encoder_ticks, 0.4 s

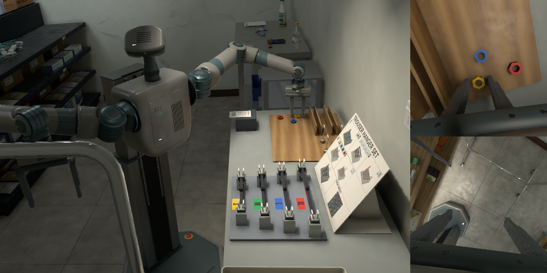R joints 61 124 -42 128 -64 97 -135, 220 -565 284, 0 0 -100, -54 -84 0, 128. L joints 79 110 -97 88 95 -73 -86, 238 811 22, 0 0 -100, -89 -46 0, 45. Torso joints 692. Base. Camera 1255 -946 974, -62 63 -47, 74 67 -8
2742,3458,1565,3503,1323,3156,511,128,2949,3302,947,3046,3125,1215,1068,45,692,0,0,2048

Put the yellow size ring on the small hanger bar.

2741,3458,1565,3503,1323,3156,511,128,2948,3302,947,3047,3125,1214,1069,0,692,0,0,2048
